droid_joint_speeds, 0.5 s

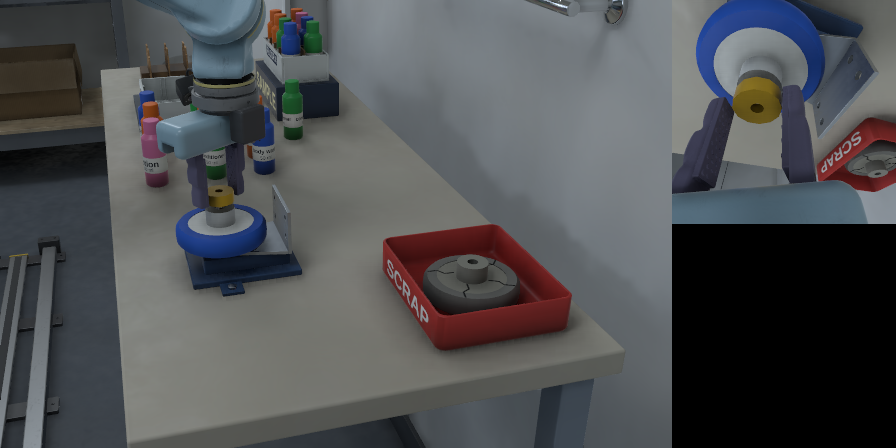R joints 5 14 5 105 -21 72 39, 495 -7 96, 0 0 -100, 85 53 0, 38. Torso joints 373. Camera 387 -813 435, 24 87 -43, 96 -27 0

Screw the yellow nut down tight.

[0.20, -0.06, 0.27, 0.10, -0.04, -0.04, -1.86, 0.47, 0.000]
